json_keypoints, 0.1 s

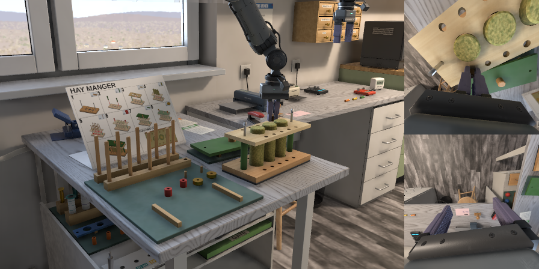R 254 -299 1152, 0 0 -100, 0 100 0, 94. L 252 202 901, 1 0 -100, 69 73 0, 11. Base. Camera -493 1309 1253, 67 -68 -30, -71 -71 0
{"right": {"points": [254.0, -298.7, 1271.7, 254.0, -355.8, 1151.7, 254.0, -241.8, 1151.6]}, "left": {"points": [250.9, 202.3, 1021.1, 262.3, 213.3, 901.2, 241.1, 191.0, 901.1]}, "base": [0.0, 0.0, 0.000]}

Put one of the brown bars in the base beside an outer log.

{"right": {"points": [253.9, -299.0, 1271.9, 254.0, -356.0, 1151.9, 254.0, -242.0, 1151.9]}, "left": {"points": [250.9, 202.3, 1021.1, 265.7, 216.9, 901.2, 237.7, 187.3, 901.1]}, "base": [-0.1, 0.0, 0.000]}
